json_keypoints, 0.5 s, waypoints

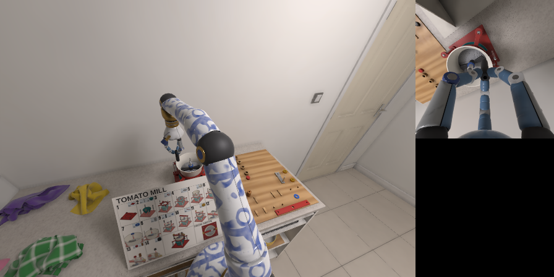R 590 117 1168, -1 1 -100, 87 50 -1, 11, tips 0 -13 146, 12 6 146, -12 7 145. Base. Camera 25 125 1622, 78 -24 -57, -30 -96 0
{"arm": {"points": [591.2, 115.8, 1287.8, 575.9, 109.2, 1168.0, 603.1, 125.0, 1167.7], "thumb": [0.0, -13.2, 145.5], "index": [12.3, 6.4, 146.1], "middle": [-12.0, 7.2, 145.4]}, "base": [0.0, 0.0, 0.000]}

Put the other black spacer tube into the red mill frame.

{"arm": {"points": [599.9, 139.9, 1291.3, 590.1, 137.0, 1171.3, 607.6, 147.0, 1171.3], "thumb": [0.0, -1.0, 139.3], "index": [-5.7, -4.6, 135.1], "middle": [3.4, 0.9, 137.2]}}
